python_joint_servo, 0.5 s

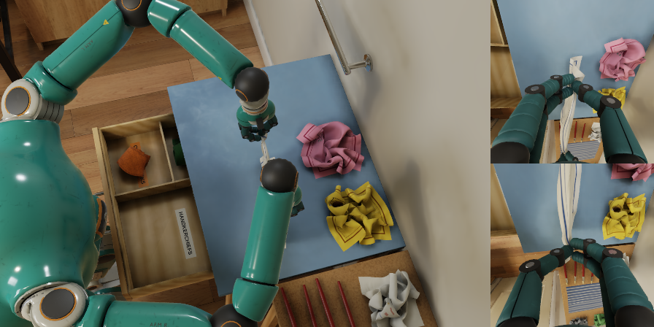R joints 111 50 -58 88 86 -103 61, 574 -102 976, 14 1 -99, 99 1 14, 0, tips 0 -7 143, 12 5 145, -12 6 145. L joints 138 55 -102 87 -70 77 57, 579 111 972, 14 0 -99, 99 0 14, 0, tips 0 7 147, 12 -5 147, -12 -5 148. Torso joints 389. Base. Camera 324 -467 2180, 15 38 -91, 96 -26 5
right.servo_j([1.944, 0.869, -1.004, 1.531, 1.501, -1.791, 1.064])
right.gripper.move(0.000)
right.move_thumb(0.000, -0.007, 0.143)
right.move_index(0.012, 0.005, 0.145)
right.move_middle(-0.012, 0.006, 0.145)
left.servo_j([2.416, 0.956, -1.775, 1.523, -1.215, 1.340, 0.994])
left.gripper.move(0.000)
left.move_thumb(0.000, 0.007, 0.147)
left.move_index(0.012, -0.005, 0.147)
left.move_middle(-0.012, -0.005, 0.148)
torso.move(0.389)
base.move(0.000, 0.000, 0.000)

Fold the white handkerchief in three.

right.servo_j([1.919, 0.921, -1.065, 1.661, 1.579, -1.746, 1.157])
right.move_thumb(0.000, -0.004, 0.142)
right.move_index(0.012, 0.003, 0.144)
right.move_middle(-0.012, 0.003, 0.143)
left.servo_j([2.393, 0.996, -1.786, 1.661, -1.215, 1.305, 1.073])
left.move_thumb(0.000, -0.005, 0.141)
left.move_index(0.012, 0.004, 0.143)
left.move_middle(-0.012, 0.004, 0.143)
